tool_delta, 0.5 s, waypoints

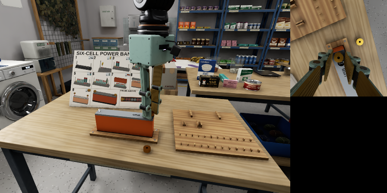R 21 249 462, 0 100 0, -61 0 -79, 31. Base. Camera 363, 0 40 92, 100 -1 0

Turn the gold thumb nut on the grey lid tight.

R500500500500500408501 B500500500
